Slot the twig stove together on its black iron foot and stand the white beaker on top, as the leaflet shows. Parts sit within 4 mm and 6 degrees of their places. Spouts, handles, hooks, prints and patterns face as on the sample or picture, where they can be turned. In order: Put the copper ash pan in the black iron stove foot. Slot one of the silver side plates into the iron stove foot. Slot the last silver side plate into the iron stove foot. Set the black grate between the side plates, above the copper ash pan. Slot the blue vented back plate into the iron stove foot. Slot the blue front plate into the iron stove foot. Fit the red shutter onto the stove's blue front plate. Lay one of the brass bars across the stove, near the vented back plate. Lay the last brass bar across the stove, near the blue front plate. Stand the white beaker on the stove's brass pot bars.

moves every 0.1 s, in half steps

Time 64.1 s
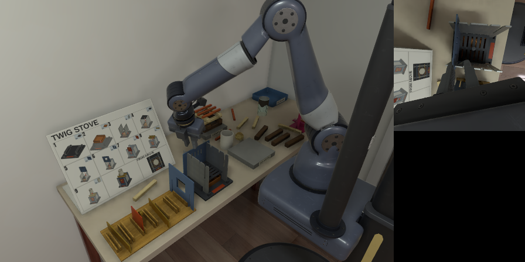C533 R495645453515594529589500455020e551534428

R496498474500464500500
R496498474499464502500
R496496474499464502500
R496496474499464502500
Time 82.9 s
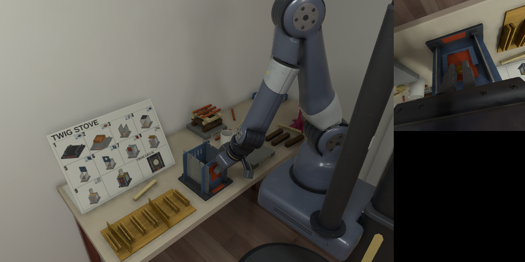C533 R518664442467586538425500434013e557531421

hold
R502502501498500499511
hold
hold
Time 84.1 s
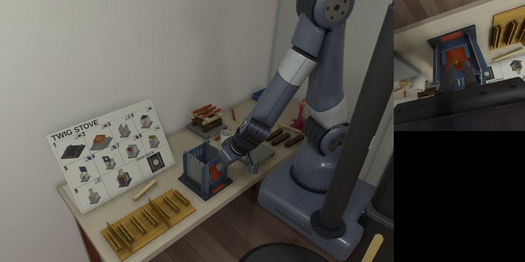C533 R518655435467587537425500433017e570526419

R422496440497498495500
R416502440497498497500
R416504440495498496500
R416504440495498496500
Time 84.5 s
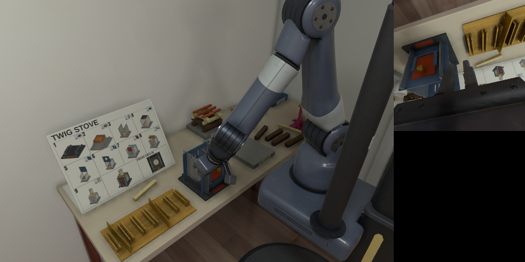C533 R500655422470589534426501433017e560530414

R417504443497498497500
R415504442496498499500
R416504440494498498500
R417504443497498497500
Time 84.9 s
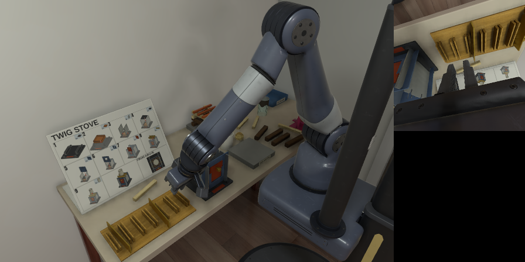C533 R481657409472591531427501432017e549537408

R415504442497498497500
R415504442496498499500
R415502442496498499500
R418504441495498496500
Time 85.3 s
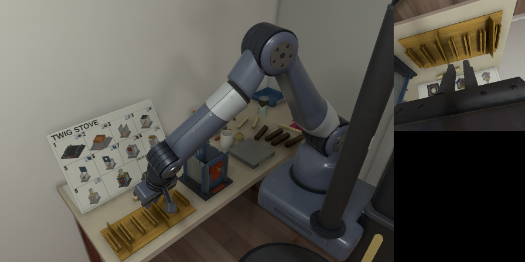C533 R462658396474592529428501431017e538547401

R420514446
R422526453496498499500
R438542470
R455554488498498499500
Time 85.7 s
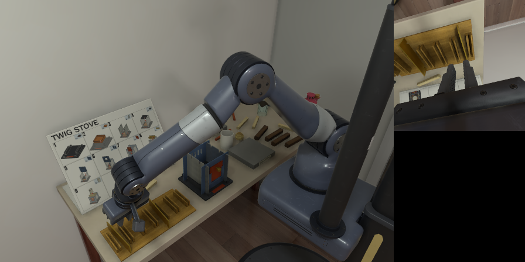C533 R447662387476593527428501430017e526561396

R473548500
R488532505
R497514503
hold
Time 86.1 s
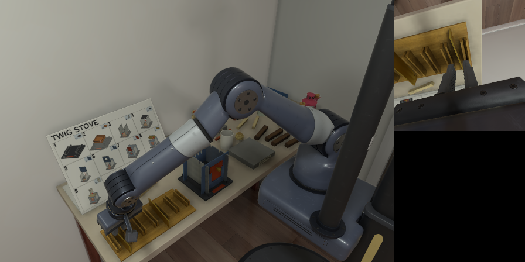C533 R441672387476594526429501430017e522568395

R502498501
hold
R502500501
R499508504
R496518505
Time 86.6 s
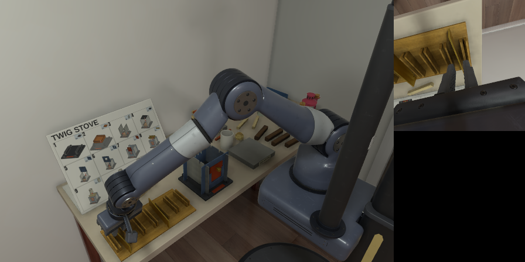C533 R441674387476593526429501430017e521569395

R495526509
R495530511
R493528508
R494522506
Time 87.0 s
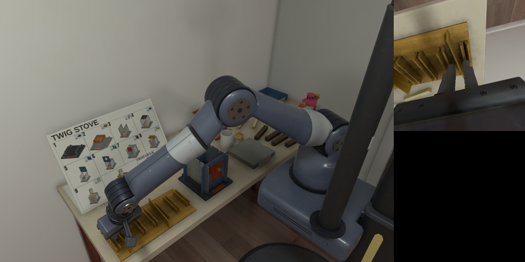C533 R439680389476594526429501430017e519573396

R498510506
R501502503
hold
R502500501500500500482
hold
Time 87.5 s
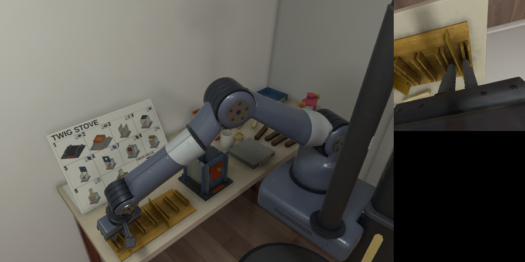C533 R439681389476594526429501430012e518574396

hold
hold
hold
hold
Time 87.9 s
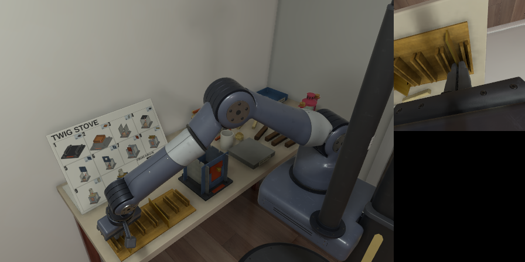C533 R439681389476594526429501430002e518574396

R502486501
R502470501
R503448503500502500500
R506428506500504500500
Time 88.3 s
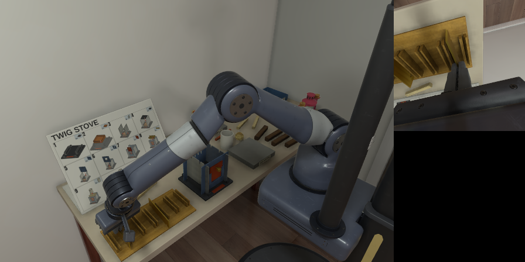C533 R439675389476594526428501430002e520571396

R514412515500508500500
R523406526500516500500
R536418540500526500500
R545434550500532500500
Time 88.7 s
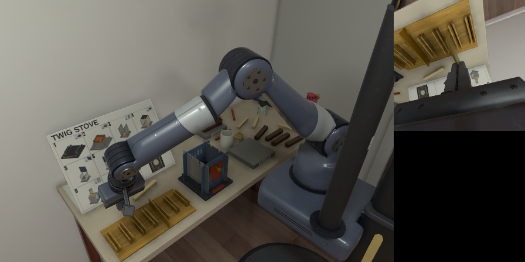C533 R445655396480594529419501442002e527558400

R552452556500534500500
R553468560500538500500
R551480558501538498500
R551484558501536498500
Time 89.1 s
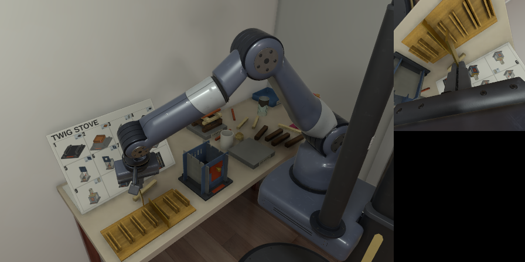C533 R456648408489594534406501467002e533549406

R554488556500536500500
R554488556500538500500
R552488556500538500500
R551488558500536500500
